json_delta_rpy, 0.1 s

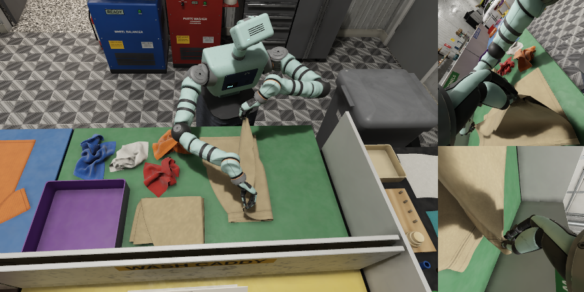R 745 -227 897, 54 -34 -77, 53 85 0, 0, tips 16 36 104, 21 48 107, 3 42 104. L 376 -81 1021, 0 0 -100, 0 100 0, 0, tips 12 -41 101, 17 -48 105, 3 -49 104. Base. Camera 1097 -547 1953, -52 25 -81, 37 93 5

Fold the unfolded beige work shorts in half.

{"right": {"position": {"x": -0.8, "y": -1.2, "z": -1.0}, "rotation": {"roll": -0.2, "pitch": 0.0, "yaw": 0.0}}, "left": {"position": {"x": -2.0, "y": -5.3, "z": -1.3}, "rotation": {"roll": 0.0, "pitch": 0.0, "yaw": -0.5}}}
